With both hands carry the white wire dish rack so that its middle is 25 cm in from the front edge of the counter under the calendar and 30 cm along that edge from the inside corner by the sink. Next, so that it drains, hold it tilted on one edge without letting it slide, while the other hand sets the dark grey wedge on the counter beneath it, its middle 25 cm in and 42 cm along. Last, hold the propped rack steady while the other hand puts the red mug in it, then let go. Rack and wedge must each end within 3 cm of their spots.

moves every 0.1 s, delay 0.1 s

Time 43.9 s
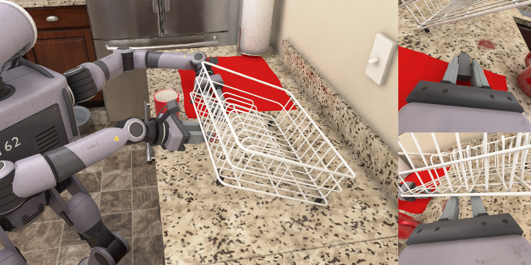C536 R505640443583534545544511411030e403621372 L516662508531538413406500467031e428643566

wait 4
L501495495
L503490489
L505492480
L506497474
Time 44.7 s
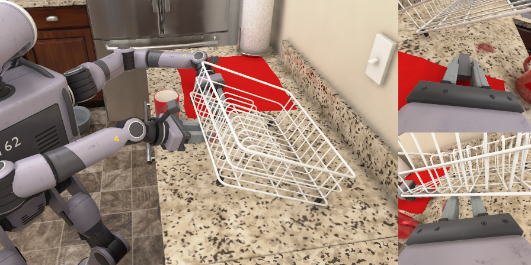C536 R505640443583534545544511411030e403621372 L517660503531538413406500467031e430642566

L506500471
L507501471
L507501473
L507501474
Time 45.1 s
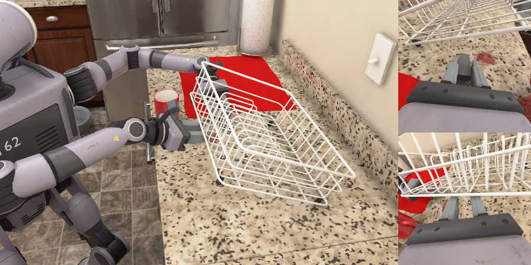C536 R505640443583534545544511411030e403621372 L521660491530538413406500467031e436640564

L508500475
L509501475
L508503479
L506503484
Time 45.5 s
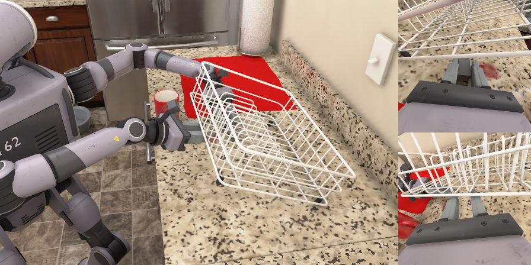C536 R505640443583534545544511411030e403621372 L524661480530538413406500467031e443637560

L504504489
L502505493
hold
L500501500500500500515
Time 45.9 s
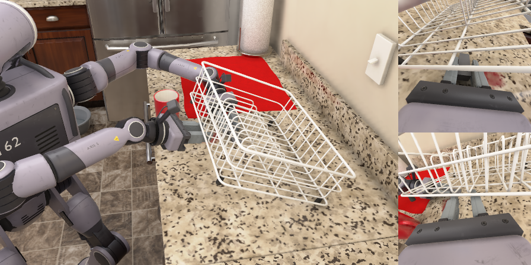C536 R505640443583534545544511411030e403621372 L525663476531538413406500467031e445636559

hold
hold
hold
hold
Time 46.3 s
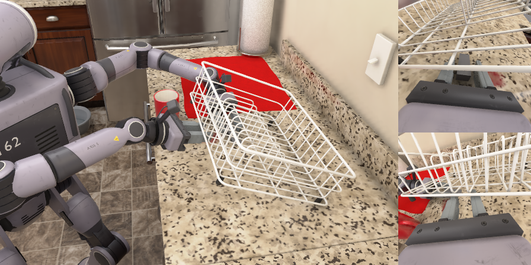C536 R505640443583534545544511411030e403621372 L525663477531538413406500467046e445636559

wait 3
L496498509
L492497520
L489496531
R500500500 L487495537e477512510
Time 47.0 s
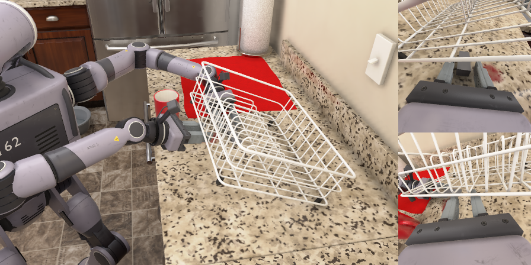C536 R505640443582534545544511411030e403621372 L522662485531538413406500467046e440638562

R497506500500500500500 L485491540501499500500
R494512499 L483484538502496501492
R492516499500500500500 L482470527505489504500
R492518498500500501500 L481457516509483506500
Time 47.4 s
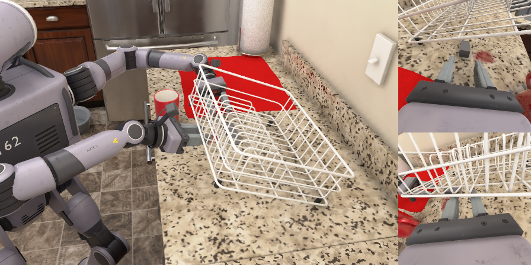C536 R503644442582535545544511411030e403624369 L516656500535540415408500462046e426640567

R492520498 L478454510512477508500e476481507
R493520498499500501500 L475459507513472509500
R494519499 L472474506513469512500
R494519499499500501500 L467491507513467515500
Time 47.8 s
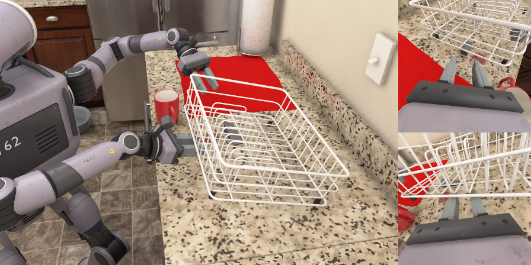C536 R500653442582536544544511411030e402630367 L504637504556563446432499427038e416630569

R495520499 L463499508511464517500e495473499
R495519499500500501500 L461501508509463518500e509476496
R495515498500501502500 L461499506506465519500
R494510497499501503500 L461495504503468519500
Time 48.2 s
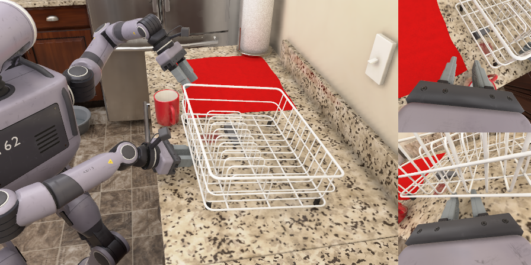C536 R497662441582538544543512410030e402635365 L487637507554584488479500402038e418619568

R493506497499500503500 L466495503501474516500e517482493
R494504498499500503500 L473498502500480513500e502477494
R495502498499500503500 L483506501500488508500e494483497
R494501498499500503500 L493514500499496504500e493495500
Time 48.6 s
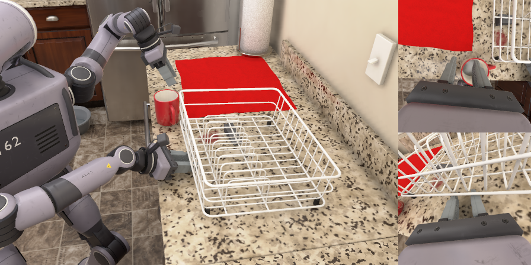C536 R495664440580542543542513410030e401634364 L475636508539592504509500400038e421610566

R496502498 L499513499
L500505499
hold
hold
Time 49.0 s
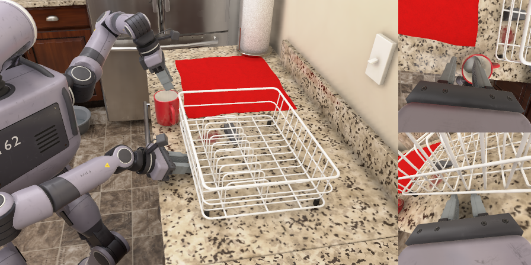C536 R494665440579544543542513410030e401634363 L475640508537593504511500401038e420610566

L497508501
L495516502
L496519502
L498520500
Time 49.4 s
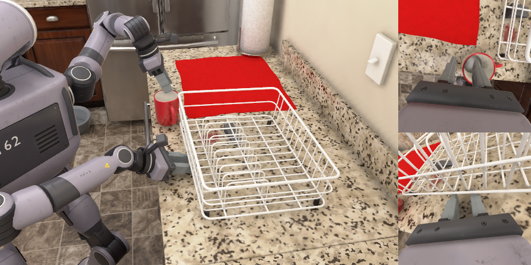C536 R494665440579544543542513410030e401634363 L473645509537593504511500401038e416611567

L500520500
L500517500
L500509500
hold
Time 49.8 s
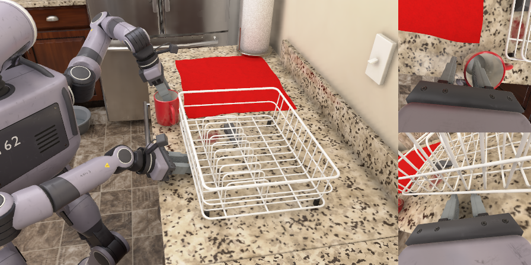C536 R494665440579544543542513410030e401633363 L473653509537593504511500401038e414612567

hold
L500500499500500500462
R500499500
hold
hold
